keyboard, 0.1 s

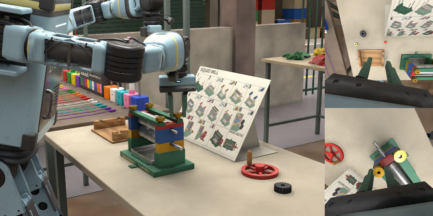R 42 359 1457, 1 100 0, -100 1 -6, 29. L -43 225 1882, 0 100 0, 28 0 -96, 38. Base. Camera 544, 0 23 97, 100 2 0

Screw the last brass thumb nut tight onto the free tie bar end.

R> x28
